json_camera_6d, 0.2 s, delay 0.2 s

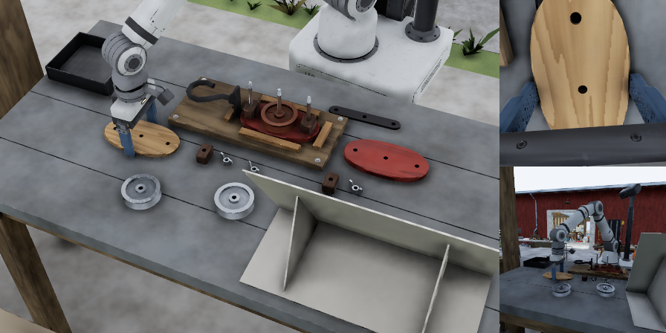R -239 -70 1573, 3 68 74, -39 69 -61, 93. Base. Camera 1932, -4 -68 -73
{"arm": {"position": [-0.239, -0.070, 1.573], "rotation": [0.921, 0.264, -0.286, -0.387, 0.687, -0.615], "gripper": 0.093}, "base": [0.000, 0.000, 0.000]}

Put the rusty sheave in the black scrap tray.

{"arm": {"position": [-0.239, -0.070, 1.573], "rotation": [0.921, 0.263, -0.287, -0.388, 0.687, -0.615], "gripper": 0.108}, "base": [0.000, 0.000, 0.000]}
